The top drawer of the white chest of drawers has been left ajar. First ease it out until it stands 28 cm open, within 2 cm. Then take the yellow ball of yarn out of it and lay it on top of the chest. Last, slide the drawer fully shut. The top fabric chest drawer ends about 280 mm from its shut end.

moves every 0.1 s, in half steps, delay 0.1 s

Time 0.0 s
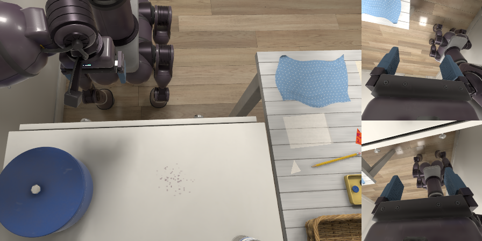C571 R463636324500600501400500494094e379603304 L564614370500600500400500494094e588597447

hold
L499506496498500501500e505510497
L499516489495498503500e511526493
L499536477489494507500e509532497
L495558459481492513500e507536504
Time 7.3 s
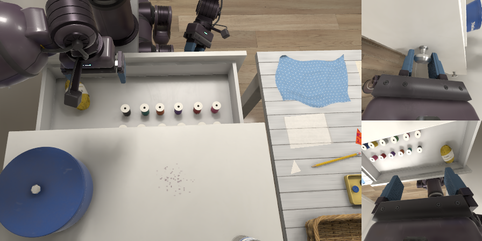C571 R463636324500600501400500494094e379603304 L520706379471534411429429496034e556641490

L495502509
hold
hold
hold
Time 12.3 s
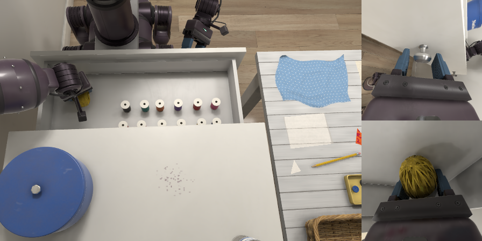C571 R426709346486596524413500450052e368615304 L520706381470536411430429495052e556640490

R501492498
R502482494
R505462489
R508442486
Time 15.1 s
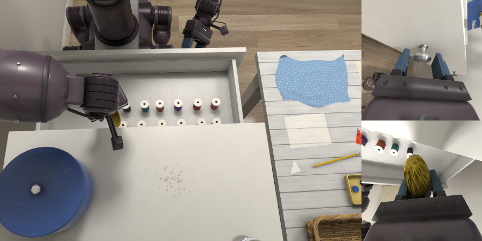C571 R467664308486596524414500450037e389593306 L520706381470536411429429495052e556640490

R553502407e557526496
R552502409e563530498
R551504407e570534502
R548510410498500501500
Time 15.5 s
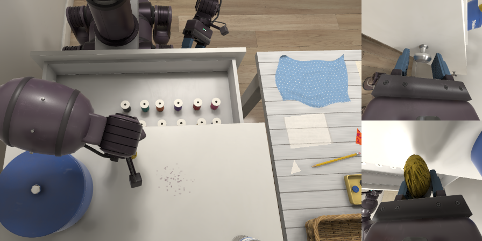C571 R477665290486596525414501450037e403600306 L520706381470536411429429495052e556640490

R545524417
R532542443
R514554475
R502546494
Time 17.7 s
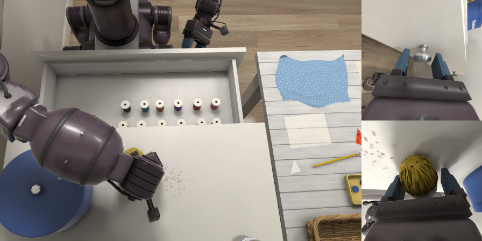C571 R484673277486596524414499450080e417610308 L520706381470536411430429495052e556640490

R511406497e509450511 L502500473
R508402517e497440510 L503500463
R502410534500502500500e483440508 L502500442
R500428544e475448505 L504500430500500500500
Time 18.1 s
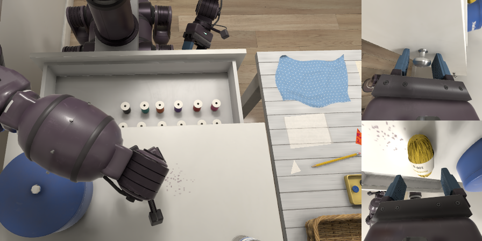C571 R486653279486596523414499450080e416598310 L520706375470535411429429495052e557648487

R499452537e480462504 L504500422
R499470525 L505500420
R499486510 L505500418
R499496502 L505500418
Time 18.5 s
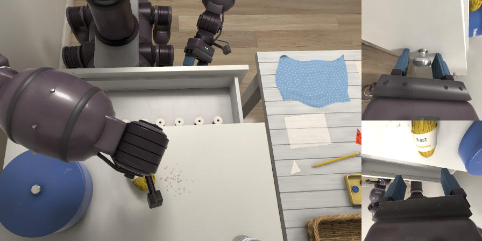C571 R486643286486596524413499450080e413592311 L521706358470535411430429496052e558666477

L505500418
L505500418
L505498420
L505498420
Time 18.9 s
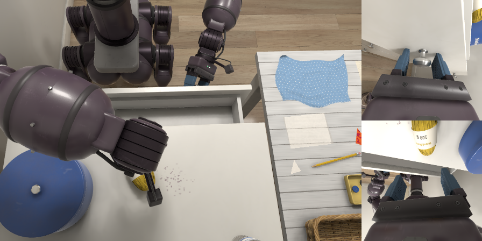C571 R486643286486596524413499450080e413592310 L522706341470535412430429496052e560681462

L505498418
L505500420
L505500428
L506500439
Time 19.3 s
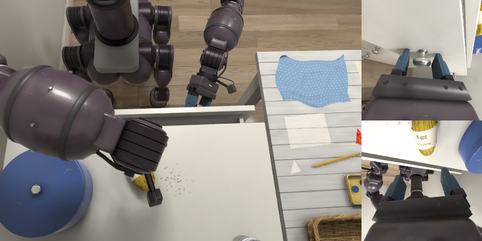C571 R486643286486596524413499450080e413592311 L523706324470535412430429496052e562692446

L503500453
L503500463
L502500471
L502500473
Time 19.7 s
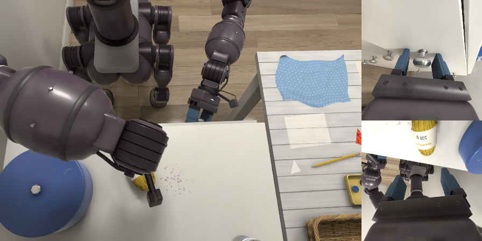C571 R486643286486596524413499450080e413592310 L524706314470535412430429496052e563695437

L502500478
L503500484500498500500
L500500494
hold
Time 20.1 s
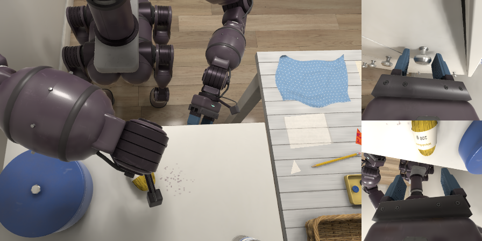C571 R486643286486596524413499450080e413592310 L524706310470535411430429495052e563696433

hold
hold
L503496511
L509490526
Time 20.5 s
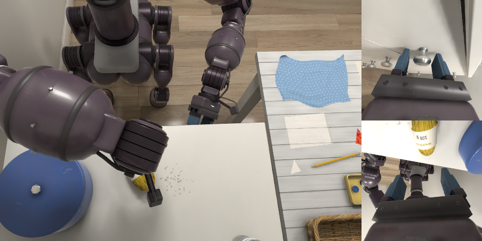C571 R486643286486596524413500450080e413592310 L524706310470535411430429495052e563696434

L516482546
L521474564
L524470574
L525470572
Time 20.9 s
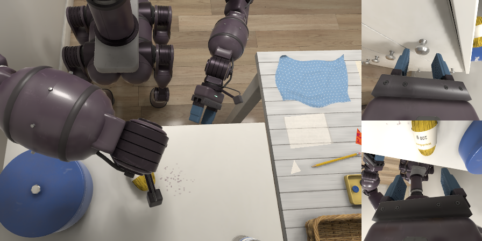C571 R486643286486596524413500450080e413592310 L528701321470536411430429495052e567686448

L518478553
L511488533
L506496514
R500500500
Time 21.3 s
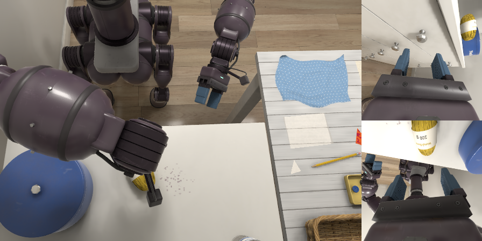C571 R486643286486596524413500450080e413592310 L531697332471536411430429495052e569678456

hold
hold
L500500500
R500500500
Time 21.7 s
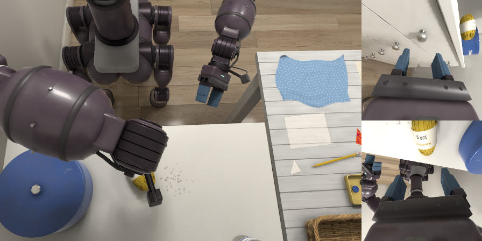C571 R486643286486596524413500450080e413592310 L531697332471535411430429495052e569678456

hold
hold
hold
hold
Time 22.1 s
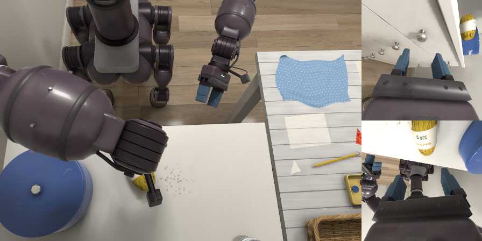C571 R486643286486596524413500450080e413592310 L531697332471535411430429495052e569678456

done
